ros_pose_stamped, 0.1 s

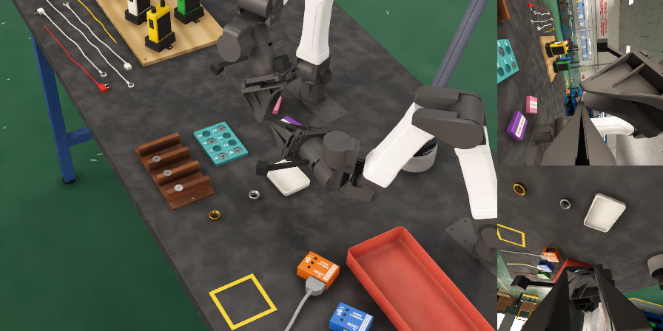R 323 -150 1037, -1 54 -84, -87 -41 -25, 34. L 315 -128 1027, -11 -99 4, -30 7 95, 0. Camera 1095 893 2207, -40 -57 -71, -82 57 1
right_pose: {position: {x: 0.3235, y: -0.1501, z: 1.0371}, orientation: {x: -0.828, y: 0.485, z: 0.149, w: 0.239}}
right_gripper: {position: 0.0341}
left_pose: {position: {x: 0.3153, y: -0.1279, z: 1.0267}, orientation: {x: 0.677, y: -0.147, z: 0.073, w: 0.717}}
left_gripper: {position: 0.0000}

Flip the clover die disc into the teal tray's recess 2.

right_pose: {position: {x: 0.3284, y: -0.1588, z: 1.0410}, orientation: {x: -0.806, y: 0.513, z: 0.138, w: 0.260}}
left_pose: {position: {x: 0.3165, y: -0.1282, z: 1.0215}, orientation: {x: 0.685, y: -0.109, z: 0.032, w: 0.720}}
